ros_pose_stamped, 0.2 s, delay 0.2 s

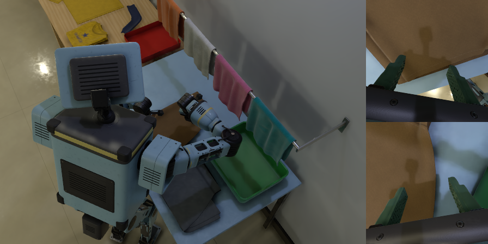R 485 -209 106, 22 -14 -97, -4 -99 13, 69. L 327 0 106, -3 -2 -100, -94 -34 3, 69. Base. Camera -520 -589 1730, 50 22 -84, 40 -92 -1
right_pose: {position: {x: 0.4846, y: -0.2088, z: 0.1064}, orientation: {x: 0.992, y: -0.015, z: 0.109, w: 0.068}}
right_gripper: {position: 0.0686}
left_pose: {position: {x: 0.3270, y: -0.0003, z: 0.1061}, orientation: {x: 0.818, y: -0.574, z: -0.006, w: 0.015}}
left_gripper: {position: 0.0688}
base: {forward: 0.0000, left: 0.0000, turn_left: 0.000}

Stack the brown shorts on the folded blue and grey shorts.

right_pose: {position: {x: 0.4551, y: -0.2008, z: 0.1061}, orientation: {x: 0.990, y: 0.112, z: 0.068, w: 0.057}}
left_pose: {position: {x: 0.3780, y: 0.0132, z: 0.1043}, orientation: {x: 0.739, y: -0.674, z: -0.001, w: 0.006}}
base: {forward: 0.0000, left: -0.0001, turn_left: 0.000}
